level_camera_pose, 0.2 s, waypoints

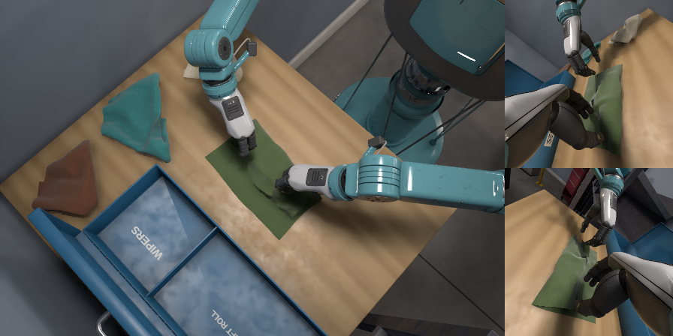R -19 857 336, 0 100 0, 39 0 -92, 40, tips 15 20 125, 21 74 125, 4 74 125. L 112 857 220, 0 100 -1, 98 0 -21, 39, tips 15 -20 124, 21 -74 125, 4 -74 125. Base. Camera 1773, 1 96 29, 100 -1 0
R495714334500600500539500408040t500500500i500500500m500500500 L528714305500600499598500479039t500500500i500500500m500500500 B500500500

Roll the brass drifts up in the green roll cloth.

R495714333500600500538500408039t499501500 L528715304500600499598500480039i500501500 B524528471
